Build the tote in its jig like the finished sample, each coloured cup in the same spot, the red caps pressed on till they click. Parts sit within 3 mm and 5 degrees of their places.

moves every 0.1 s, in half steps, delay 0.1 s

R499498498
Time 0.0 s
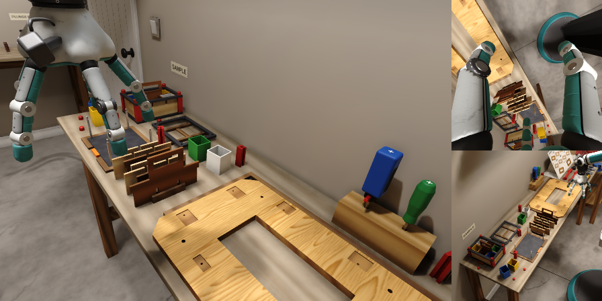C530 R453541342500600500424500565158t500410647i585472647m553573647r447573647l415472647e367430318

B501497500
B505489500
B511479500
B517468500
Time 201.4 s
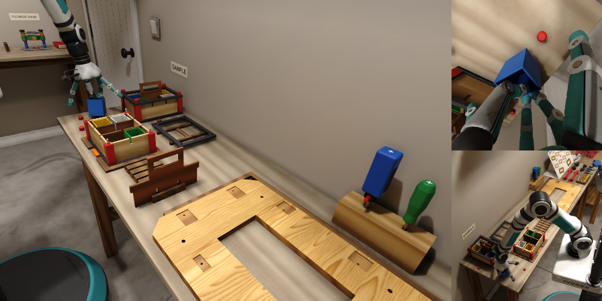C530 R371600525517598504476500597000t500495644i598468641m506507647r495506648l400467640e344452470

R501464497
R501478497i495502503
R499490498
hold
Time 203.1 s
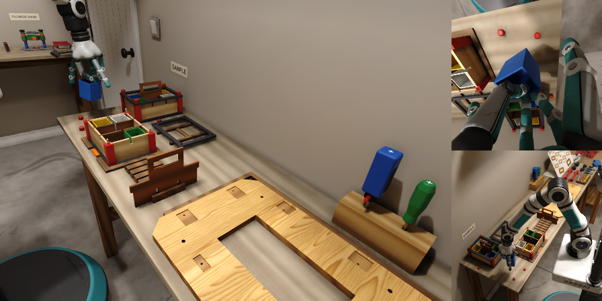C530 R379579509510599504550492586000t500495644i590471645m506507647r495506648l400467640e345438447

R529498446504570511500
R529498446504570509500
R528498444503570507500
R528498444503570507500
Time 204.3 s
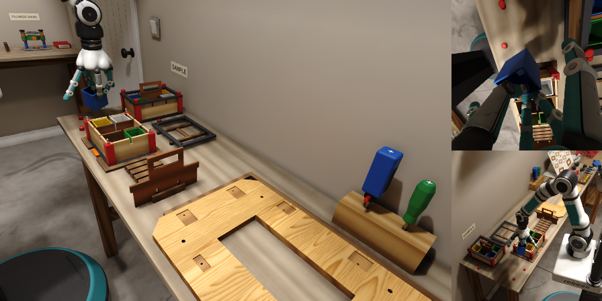C530 R398579475494600504585507448000t500495644i590471645m506507647r495506648l400467640e353435433

R526498445494570511500r519476477
R529498446493570509500
R529498446493570509500
R529498446491570510500
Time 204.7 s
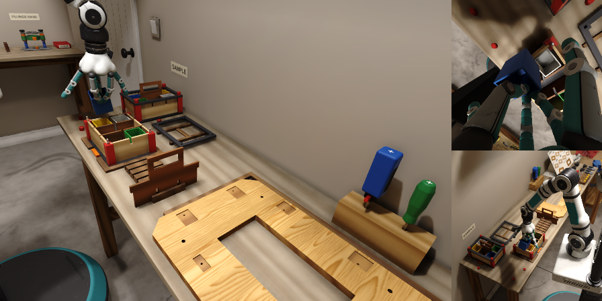C530 R404579464489599504547509412000t500495644i590471645m506507647r495507648l400467640e357436430

R527498447491570510500
R527500447488568509500
R527500447488568509500
R529498446488568509500
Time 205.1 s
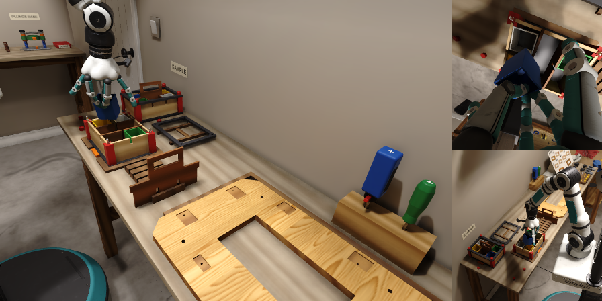C530 R409579453484599504496503400000t500495644i590471645m506507647r495507648l400467640e361437426

R529498446486568509500
R527500447485568510500
R526502451486564508500
R521504460488554507500
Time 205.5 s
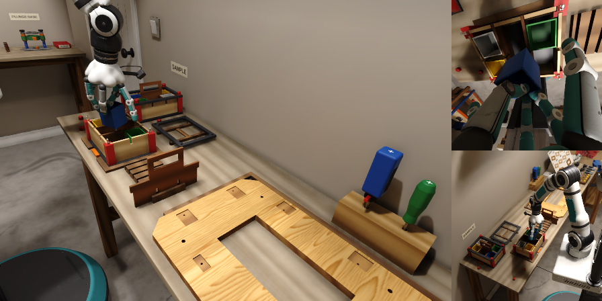C530 R415579442478598504448492415000t500495644i590471645m506507647r495507648l400467640e367439423

R516508468489540504500
R507512480493524503500
R503512490498512501500
hold
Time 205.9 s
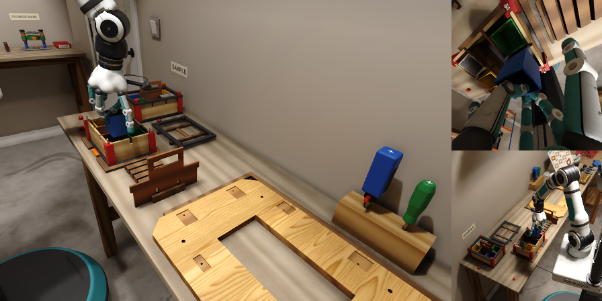C530 R418581436476597504428485432000t500495644i590471645m506507647r495507648l400467640e371441421

hold
Rm483478479r519476476
hold
hold
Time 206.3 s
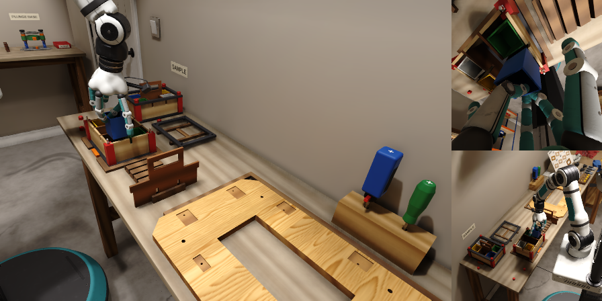C530 R419582436477597504428485432000t500495644i590471645m506507647r495507648l400467640e371441421

hold
hold
R498498501
hold
R497498499
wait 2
R497502499
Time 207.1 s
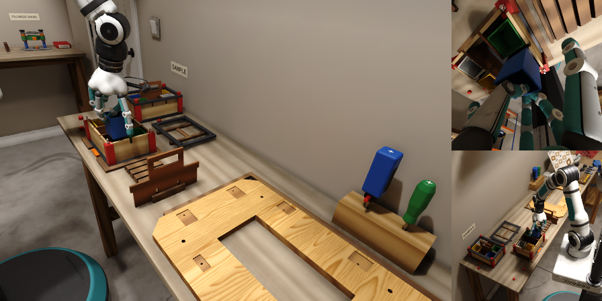C530 R418581436477597504428485432000t500495644i590471645m506507647r495507648l400467640e371441421

R496504500498500501500
hold
R499500498
hold
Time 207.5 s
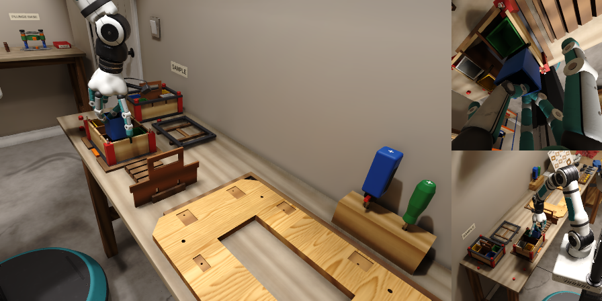C530 R418582436476597503428485432000t500495644i590471645m506507647r495507648l400467640e371441422

hold
hold
R497500499
R499502498
R499506498503500501500
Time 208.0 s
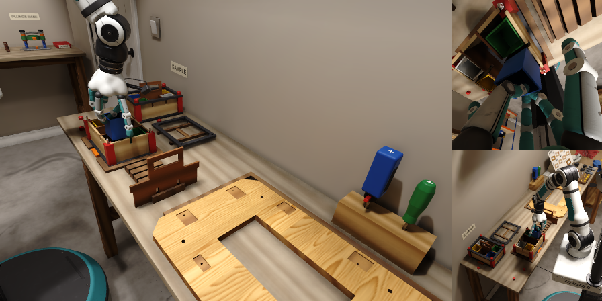C530 R418583436476597503428485432000t500495644i590471645m506507647r495507648l400467640e371442422

R499506498
R497506499500500500500
R497506499
R497504499
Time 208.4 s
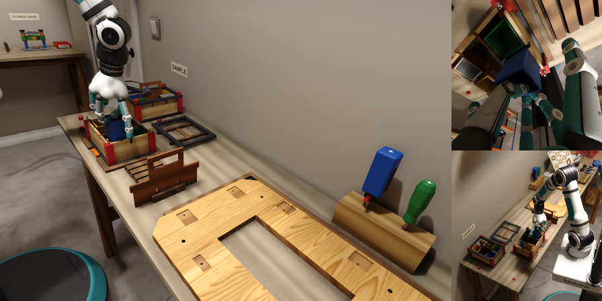C530 R418584436476597504428485432000t500495644i590471645m506507647r495507648l400467640e373442422

hold
hold
R500516500498500501500
R503532501496500501500
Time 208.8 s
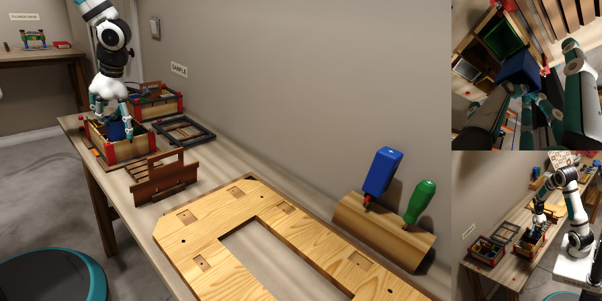C530 R418586436476597503428484433000t500495644i590471645m506507647r495507648l400467640e374443422

R503540503492500507500
R506538504490500512500
R504540505491500510500
R503540501496500506500
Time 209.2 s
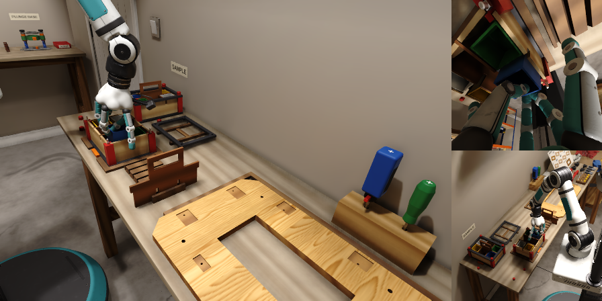C530 R419595437469595497429475434000t500495644i590471645m506507647r495507648l400467640e383451426

R500530500499500503500
R497516499
R497506499
hold
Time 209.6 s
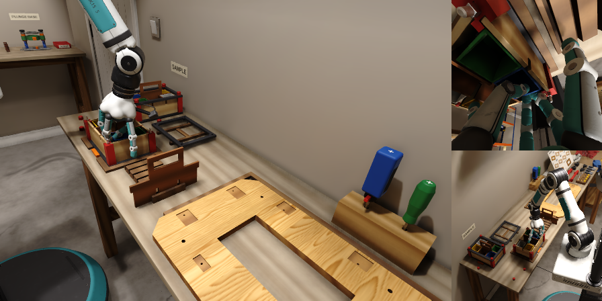C530 R419600437468595497430474434000t500495644i590471645m506507647r495507648l400467640e387454427

hold
Rm482478479r520476476
Rt500520485m486483485r516482483
R500496500t500507496m495494496r506493495
R500492500t500499500m500500499r499500500
R500488500m500500499
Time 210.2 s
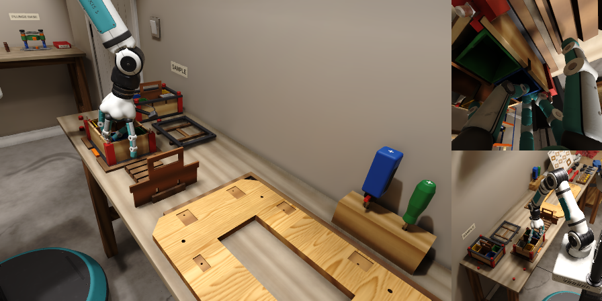C530 R419599437468595497430474434001t500494645i590471645m506508648r494508648l400467640e387454427

R497486499t500499499m500500499r500500499
R497484497m500500499r500500499
R497482497t500498499m501501499r499502499
R497470497t500497500m502502500
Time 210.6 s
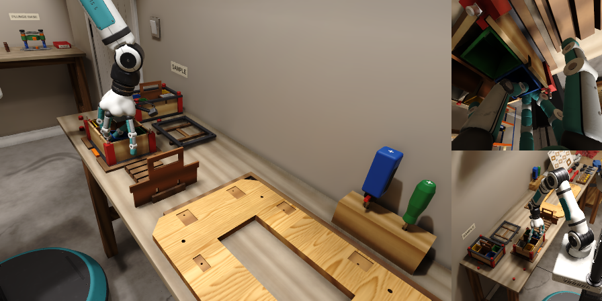C530 R419597437468595497430474434005t500492645i590471645m507509647r493509648l400467640e385452426

R497454497t500497500
R500430496500498500500t500497501i510497494r498503499l494498496
R505416492502492499500t500498501i516495490r499502499
R523426476507476497500t500498502i516494489m499500500l490497492
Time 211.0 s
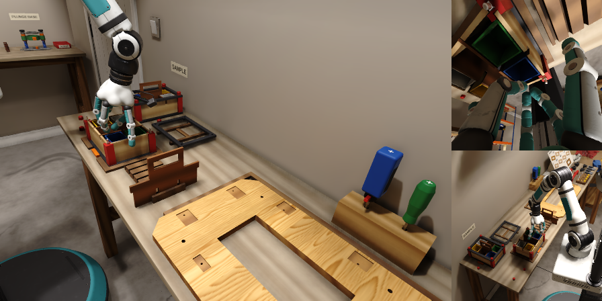C530 R420585436468595497430474433011t500488645i595470642m509511647r492511647l398467639e376445424

R543450462512460493500i512496491m499500499
R557474453516452492500i508497493l493498494
R562490449515448490500l496499496
R562498449514446491500i503499497r501499500l497499497
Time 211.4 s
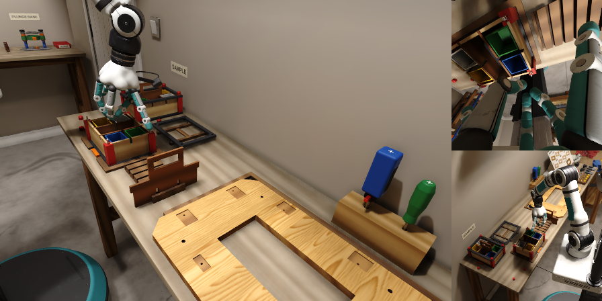C530 R429576428474597497452485413012t500486647i610464631m508511646r491512647l390464632e375443419

R560500449513446489500
R558500450513446489500l496499496
R558498450511446489500
R560498449508446488500
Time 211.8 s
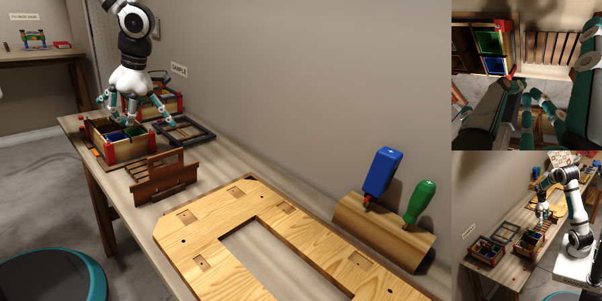C530 R443576417482598498489496401011t500486647i613464629m508511646r492511647l390464631e379446415

R560498449508446488500
R558498450508446488500
R558498450506444487500
R556498451504446488500
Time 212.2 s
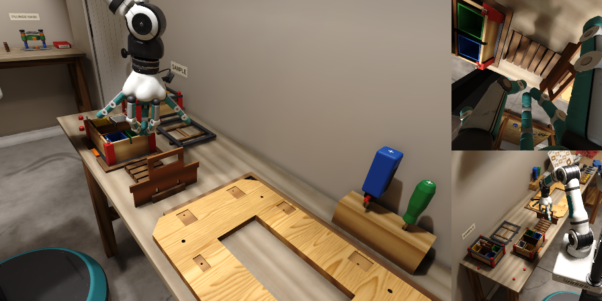C530 R456576407491600499529502404011t500486647i613464629m508511646r492511647l390464631e384450410

R551498455502450489500
R542498465503460490500
R530498473502470493500
R518498485500482496500
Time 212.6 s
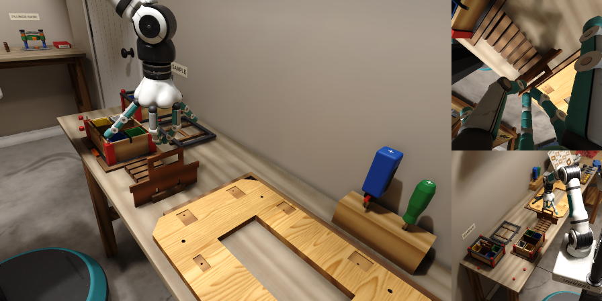C530 R467576398498600500559501420011t500486647i613464629m508511646r492511647l389464631e387453407

R508498493499490496500
hold
hold
R496498500
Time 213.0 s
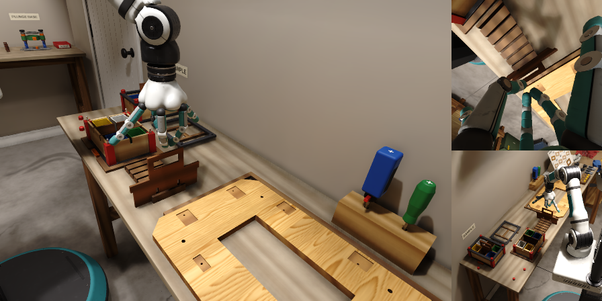C530 R470576396500600500565500424011t500486647i613464629m508511646r492511647l389464631e387453406

hold
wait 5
R496496501
hold
hold
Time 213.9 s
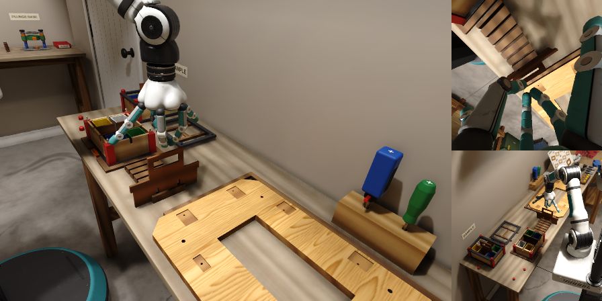C530 R469576397500600499565499424011t500486647i613464629m508511646r492511647l389464631e387453406

hold
R497514499
R497530499502500499500
R497538499
R499534498
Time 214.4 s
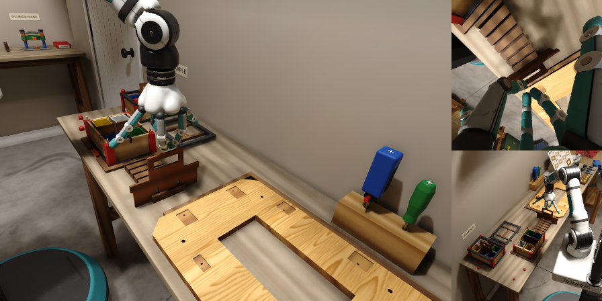C530 R469580396500600500565500424011t500486647i613464629m508511646r492511647l389464631e390455406

R497528499
R498518501500500500500
hold
hold
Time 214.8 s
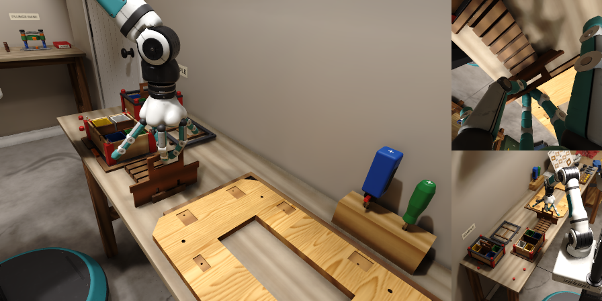C530 R469586396500600500565500424011t500486647i613464629m508511646r492511647l389464631e392458405

hold
Rt500503500m498498500r502497500l498499498
R497498499t500505500m497496500r503496500
Rt500505500r503496500
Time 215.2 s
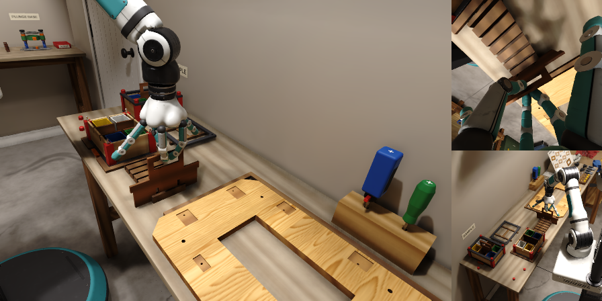C530 R470586396500600500565500424007t500489647i613464629m507510647r493509647l389464631e392458405

Rt500502500m497496500r504495500
Rt500506496i499500501m496495496r504495496
Rt500518488i495501504m490487489r510486488l501500501
Rt500528478i494502505m485480481r515480480l504501503
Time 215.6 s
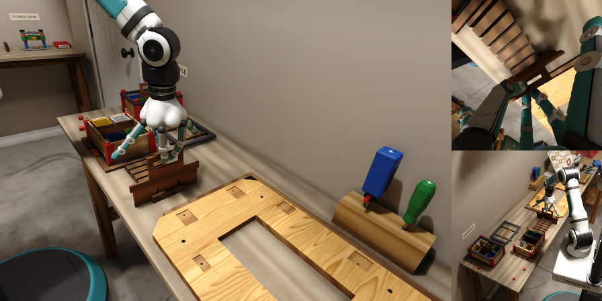C530 R470586396500600500565500424003t500490646i611464630m506508646r494507647l389464631e392458405

Rt500529477i494502505m484479480r516478479l506502505
Ri494502505r516479480l506502505
Ri494502505l506502505
R496486500i494502504l506502505
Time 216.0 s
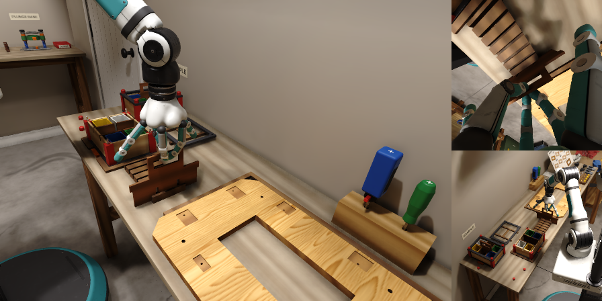C530 R470586396500600500565500424002t500492646i604466637m506507646r495507646l396466637e392458405

R496468500i494502504
R498458501i494502504
R498464501i493502504r515479481
R498478501i493502504
